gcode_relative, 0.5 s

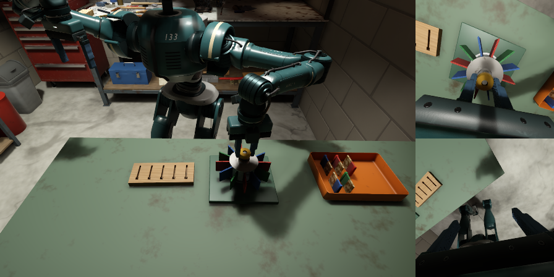R 344 -157 309, 0 0 -100, 0 -100 0, 110. L 346 418 131, 0 0 -100, -51 86 0, 33. Base. Camera 801 503 598, -67 -30 -67, -41 91 0

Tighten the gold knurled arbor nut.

T2 G91 G1 X0.5 Y-0.1 Z-0.3 A0.0 B0.0 C-30.9 S19.7
